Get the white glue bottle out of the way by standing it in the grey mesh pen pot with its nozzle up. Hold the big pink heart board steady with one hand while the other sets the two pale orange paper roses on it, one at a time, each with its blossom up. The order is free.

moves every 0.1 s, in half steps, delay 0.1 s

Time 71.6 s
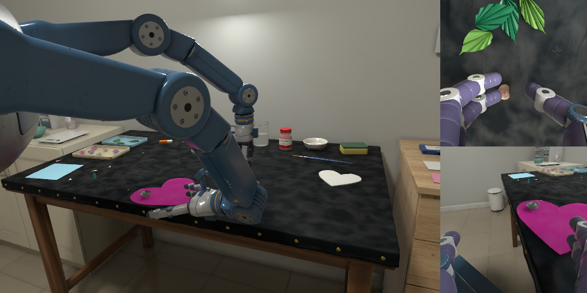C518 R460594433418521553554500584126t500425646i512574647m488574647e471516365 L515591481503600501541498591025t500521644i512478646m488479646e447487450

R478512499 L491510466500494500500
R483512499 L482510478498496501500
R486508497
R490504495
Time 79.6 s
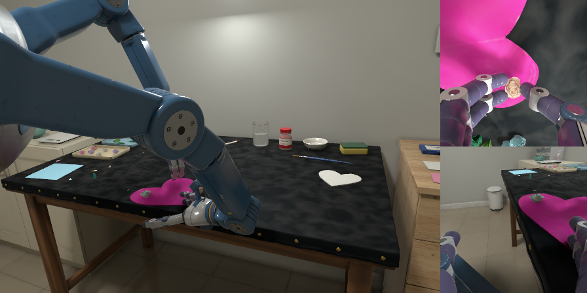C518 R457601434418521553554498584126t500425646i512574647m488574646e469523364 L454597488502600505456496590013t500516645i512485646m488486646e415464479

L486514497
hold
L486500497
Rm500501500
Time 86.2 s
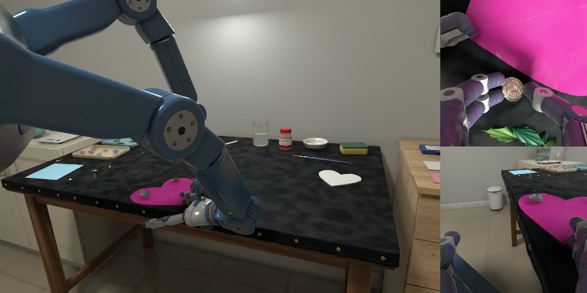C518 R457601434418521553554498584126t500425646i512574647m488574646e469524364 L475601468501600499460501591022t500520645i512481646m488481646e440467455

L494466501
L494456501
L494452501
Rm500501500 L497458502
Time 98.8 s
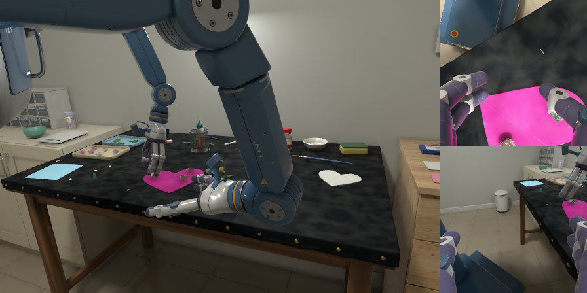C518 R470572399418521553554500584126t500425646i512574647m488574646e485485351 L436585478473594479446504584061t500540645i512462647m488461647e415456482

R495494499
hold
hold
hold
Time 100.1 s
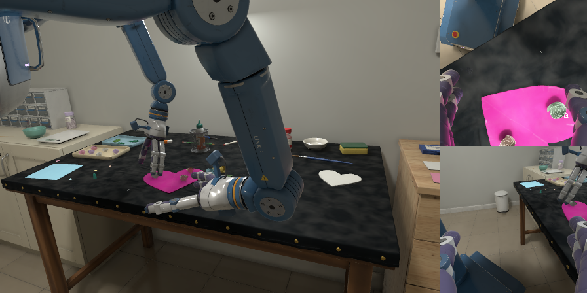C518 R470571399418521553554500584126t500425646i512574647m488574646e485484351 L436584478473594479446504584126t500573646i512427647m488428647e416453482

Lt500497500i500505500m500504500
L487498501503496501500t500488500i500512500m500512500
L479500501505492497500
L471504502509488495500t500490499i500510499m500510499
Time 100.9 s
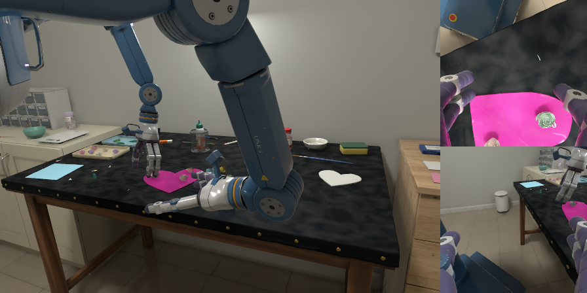C518 R470571399418521553554500584126t500425646i512574647m488574646e485484351 L430587478483597483434501575094t500558646i512447647m488447647e407454487

L455516499514474492500t500493500i500512494m500512494
L457516498511474491500t500492500i500513489m500512489
L456518497511474491500t500491499i500513486m500513486
L456522497511472491500t500491496i500511490m500511490
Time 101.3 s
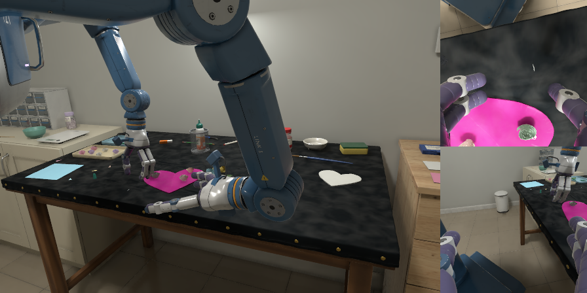C518 R470571399418521553554500584126t500425646i512574647m488574646e485484351 L424592479492599489421501561069t500550646i512463639m488463639e395459493

L457524496511472491500t500491492i500510494m500510494
L460524496511474491500t500490489i500509498m500509498
L464522499509478492500t500488487i500513499m500513499
L471516502506484494500t500490491i500512500m500512500
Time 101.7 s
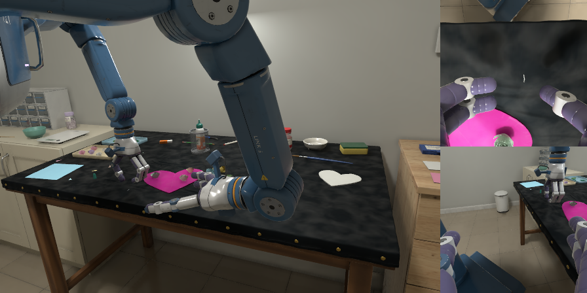C518 R470571399418521553554500584126t500425646i512574647m488574646e485484351 L419598479501600496411502545044t500537636i512475631m488475631e384465496

L479508501505490497500t500492495i500505500m500505500
L486502499t500494499i500504500m500504500
L488498500500498500500t500495500
Lt500492500
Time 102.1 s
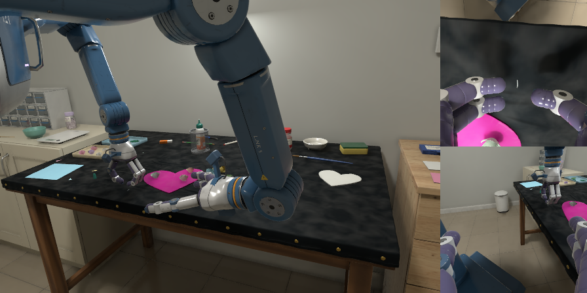C518 R470571399418521553554500584126t500425646i512574647m488574646e485484351 L417600479503600499408503539026t500527629i512484631m488484631e381468497

R495496499 Lt500493500
Lt500494500
Lt500495500
Lt500499499i500502499m500502499
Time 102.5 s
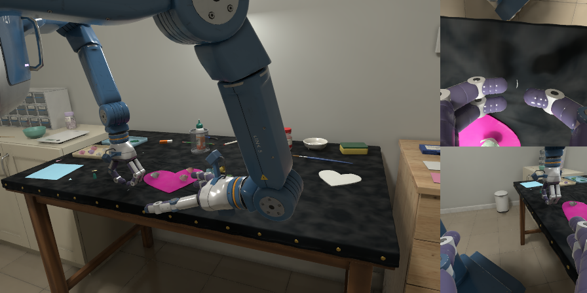C518 R470571399418521553554500584126t500425646i512574647m488574646e485483351 L416601480504600498408504539017t500519630i512485631m488485631e381469497

L491502501500502500500t500497500i500501500m500501500
L493510500500504500500t500497499i500503499m500503499
L493518500501504502500t500498500i500499500m500499500
L495522499500504500500
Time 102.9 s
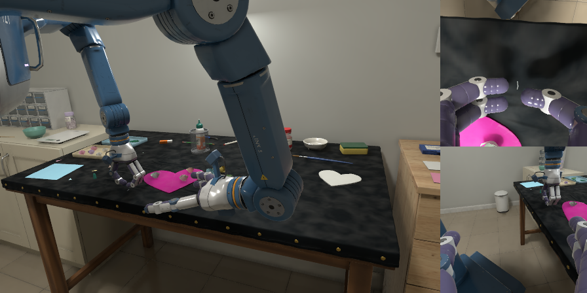C518 R470571399418521553554500584126t500425646i512574647m488574646e485483351 L417602480504600498409504540012t500516629i512487630m488487630e384469497

L493518497500504500500
L492510495
L493504497
L496500498
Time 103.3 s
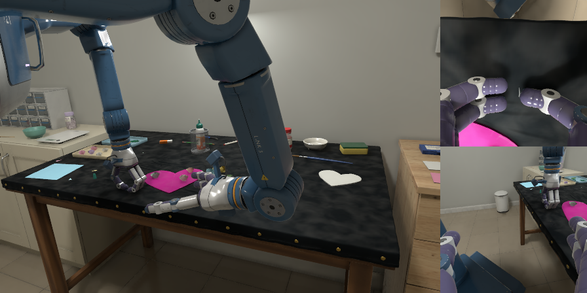C518 R470571399418521553554500584126t500425646i512574647m488574646e485483351 L417606479504600498409504542013t500516629i512485630m488485630e393470495

L502498496
L510498494t500500501
L516500488
L519500486
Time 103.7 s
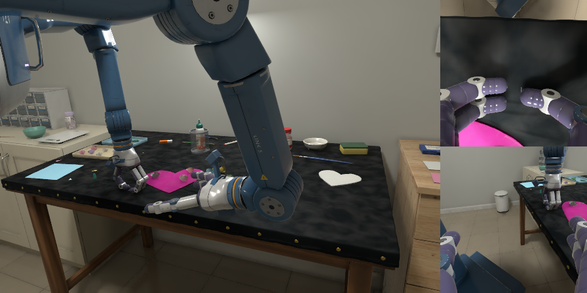C518 R470571399418521553554500584126t500425646i512574647m488574646e485483351 L420606478504600498409504542013t500516629i512485630m488485630e397469494

L521500485
L523500484
L522502482
L522502482
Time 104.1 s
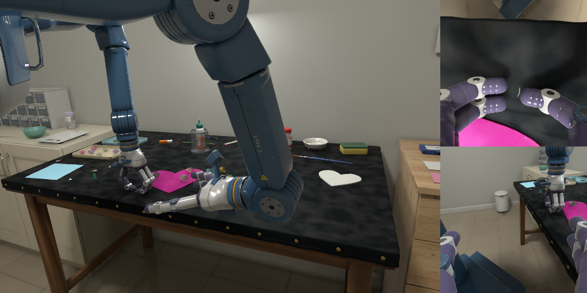C518 R470571399418521553554500584126t500425646i512574647m488574646e485483351 L426606475503600498409504542013t500516630i512485630m488485630e408468490

L523502484
L525504483
L525504483
L521502485
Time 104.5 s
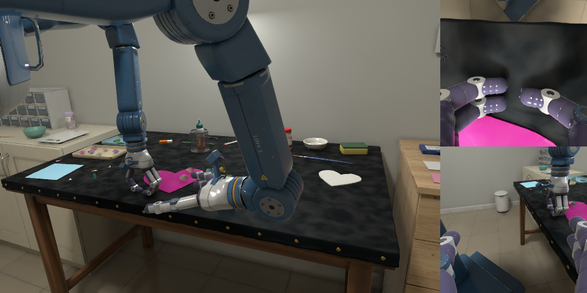C518 R470571399418521553554500584126t500425646i512574647m488574646e485483351 L432606472503600498409504542013t500515629i512485630m488485630e418467484

L513502490
L503502493
L491500496
L486494499501500502500
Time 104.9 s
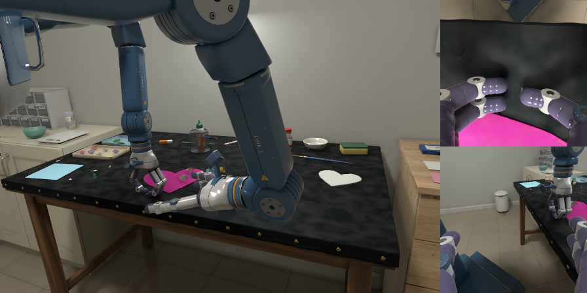C518 R470571399418521553554500584126t500425646i512574647m488574646e485483351 L435606471503600498409504542013t500516630i512485630m488485630e423467480

L484478500
L486464499
L485462495500500500500
L486466492
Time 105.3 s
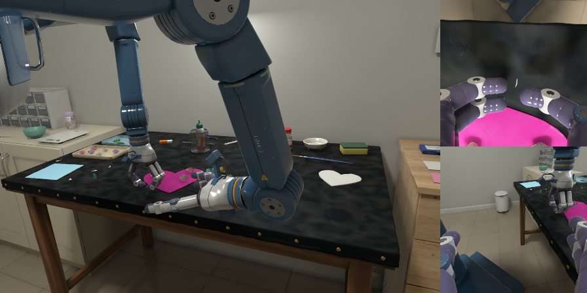C518 R470571399418521553554500584126t500425646i512574647m488574646e485483351 L434600472503600498409504542013t500516630i512485630m488485630e418463483

L487480494
hold
L489502493
hold
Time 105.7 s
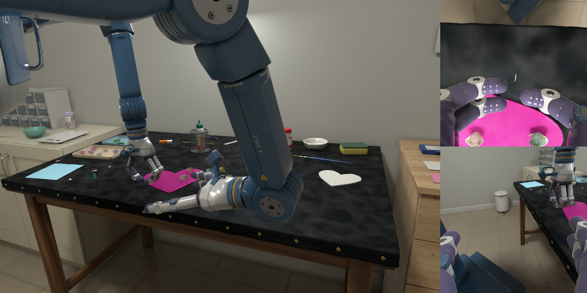C518 R470571399418521553554500584126t500425646i512574647m488574646e485484351 L433596472503600498410504542013t500516630i512485630m488485630e412459486

Lt500505499i500495500m500495500
L490492495503500501500t500516501i500483500m500483500
L491480496504500500500t500520505i500478508m500478508
L490458499508500498500t500518507
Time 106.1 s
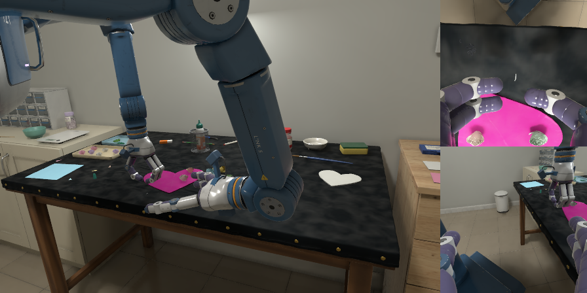C518 R470571399418521553554500584126t500425646i512574647m488574646e485483351 L434595471503600499410503543030t500524630i512477631m488477631e412458486

L490442499511500495500i500489506m500489506
L489432497513500494500i500496502m500496502
L486432499513498494500t500501501
L484446500511498498500
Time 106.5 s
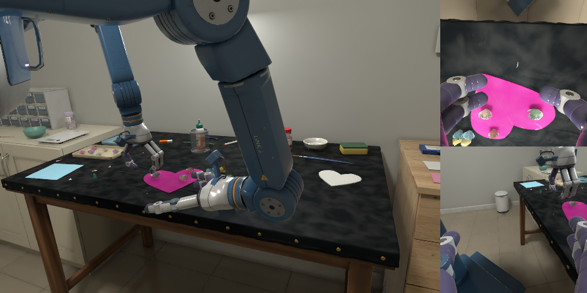C518 R470571399418521553554500584126t500425646i512574647m488574646e485484351 L434582471508599507410504543059t500538637i512463638m488462638e400452489

L485462502509500499500
L489480505t500501500
hold
L489496505
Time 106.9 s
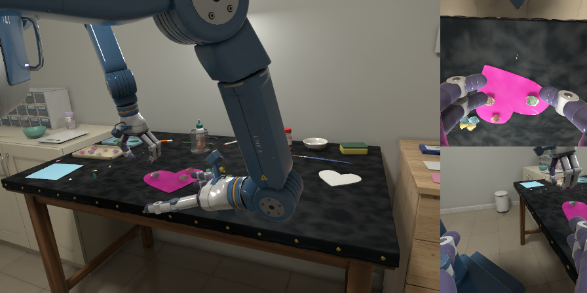C518 R470571399418521553554500584126t500425646i512574647m488574646e485484351 L433576471509599511410503543059t500539637i512462638m488462638e390450491

hold
hold
hold
hold
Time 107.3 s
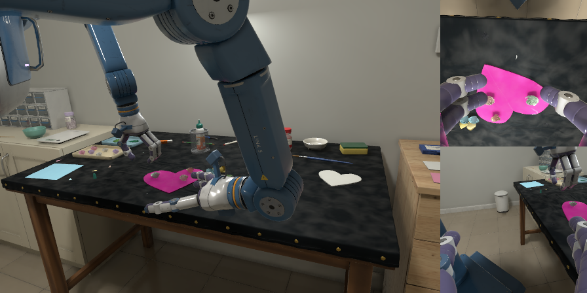C518 R470571399418521553554500584126t500425646i512574647m488574646e485483351 L433576471509599511410503543060t500539637i512462638m488462638e390450491

hold
hold
hold
hold
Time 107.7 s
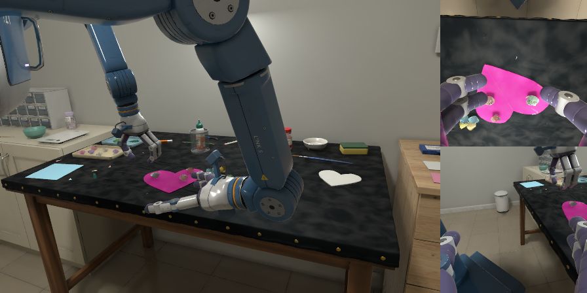C518 R470571399418521553554500584126t500425646i512574647m488574646e485483351 L433576471509599511410503543060t500539637i512462638m488462638e390450491

hold
hold
hold
hold
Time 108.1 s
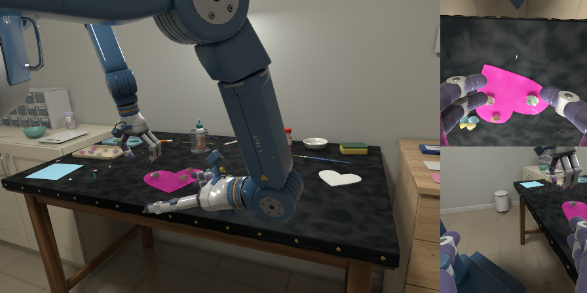C518 R470571399418521553554500584126t500425646i512574647m488574646e485483351 L433576471509599511410503543060t500539637i512462638m488462638e390450491

done
